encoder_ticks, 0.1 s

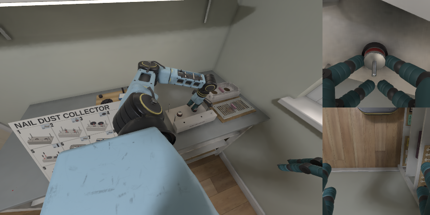R joints 108 22 -87 99 108 -97 -12, 411 -21 275, 0 0 -100, 0 100 0, 112, tips 19 -66 131, 19 66 131, -19 66 131, -19 -66 131. L joints 48 76 -62 96 70 -86 43, 426 473 36, -6 19 -98, -92 -39 -2, 23, tips 19 17 131, 19 -22 131, -19 -9 129, -19 9 129. Torso joints 701. Base. Head 72 49. Camera 77 77 578, 20 63 -75, 95 -30 0
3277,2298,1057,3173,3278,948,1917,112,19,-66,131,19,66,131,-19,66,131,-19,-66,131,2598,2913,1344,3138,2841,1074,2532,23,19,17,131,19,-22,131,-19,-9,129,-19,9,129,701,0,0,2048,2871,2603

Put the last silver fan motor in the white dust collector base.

3277,2297,1057,3173,3278,948,1916,112,19,-66,131,19,66,131,-19,66,131,-19,-66,131,2597,2914,1344,3138,2841,1075,2532,8,19,14,130,19,-17,129,-19,-10,129,-19,10,129,701,0,0,2048,2870,2603
